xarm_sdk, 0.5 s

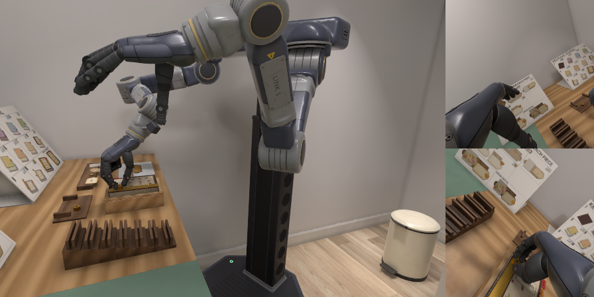R 503 -118 83, 1 1 -100, 97 -26 0, 8, tips 14 35 124, 24 58 126, 5 56 125, -10 42 56, -22 41 51. L 599 177 338, 20 -45 -87, -73 52 -44, 96, tips 15 12 123, 21 -106 124, 4 -106 125, -13 -107 122, -28 -104 102. Base. Camera 781 568 371, -69 -67 -25, -70 71 2
right.set_servo_cartesian([502.8, -117.6, 83.3, 179.9, -0.8, 74.9])
right.set_gripper_position(69)
right.move_thumb(14.3, 34.6, 123.8)
right.move_index(23.8, 58.4, 126.0)
right.move_middle(5.2, 56.4, 125.1)
right.move_ring(-10.1, 41.9, 56.3)
right.move_little(-21.8, 41.5, 50.7)
left.set_servo_cartesian([598.9, 177.1, 338.1, -153.1, -13.0, -131.7])
left.set_gripper_position(850)
left.move_thumb(15.0, 12.0, 123.1)
left.move_index(21.1, -105.6, 124.2)
left.move_middle(4.0, -106.2, 125.3)
left.move_ring(-12.6, -106.9, 121.5)
left.move_little(-28.1, -104.4, 102.2)
base.move(0.0, 0.0, 0.0)

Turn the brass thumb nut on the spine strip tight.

right.set_servo_cartesian([502.5, -117.7, 82.9, 180.0, -0.5, 39.1])
right.set_gripper_position(0)
right.move_thumb(18.1, 50.3, 118.8)
right.move_index(21.7, 47.1, 120.9)
right.move_middle(6.2, 50.2, 122.0)
right.move_ring(-10.2, 42.1, 56.1)
right.move_little(-21.3, 41.1, 51.5)
left.set_servo_cartesian([599.3, 178.1, 337.6, -153.1, -13.1, -131.7])
base.move(-0.1, 0.1, 0.0)
